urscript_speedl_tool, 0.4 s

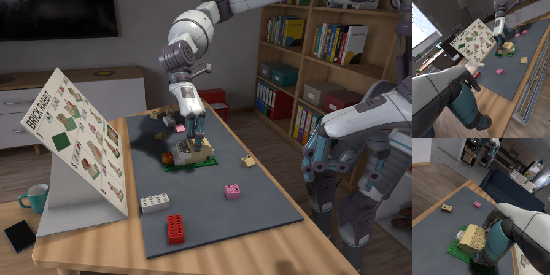R -35 394 731, 0 100 -2, 26 -2 -96, 36, tips 22 18 153, 22 95 154, 9 55 79. L 236 292 407, 0 100 0, 97 0 -23, 49, tips 21 -11 153, 21 -105 155, 9 -54 93. Camera 471, 0 47 88, 100 -1 0

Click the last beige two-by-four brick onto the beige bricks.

speedl(in_tool([-0.003, 0.000, 0.014, 0.00, 0.00, 0.00]), a=5) # right
rq_move(209) # right
set_thumb([0.000, 0.000, 0.000]) # right
set_index([0.000, 0.000, 0.000]) # right
set_middle([0.000, 0.000, 0.000]) # right
speedl(in_tool([0.000, 0.000, 0.000, 0.00, 0.00, 0.00]), a=5) # left
rq_move(152) # left
set_thumb([0.000, 0.000, 0.000]) # left
set_index([0.000, 0.000, 0.000]) # left
set_middle([0.000, 0.000, 0.000]) # left
